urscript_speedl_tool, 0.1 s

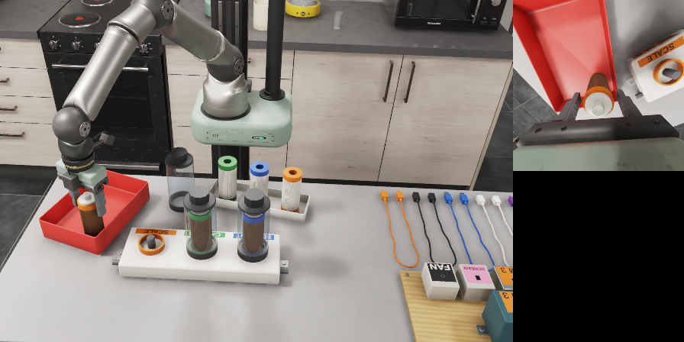R -380 801 939, 0 100 0, 88 0 -48, 66. Base. Camera 911, 1 59 81, 100 -2 0

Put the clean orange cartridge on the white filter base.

speedl(in_tool([-0.001, -0.001, -0.126, 0.00, 0.01, 0.23]), a=5)
rq_move(101)
set_base([0.000, 0.000, 0.00])
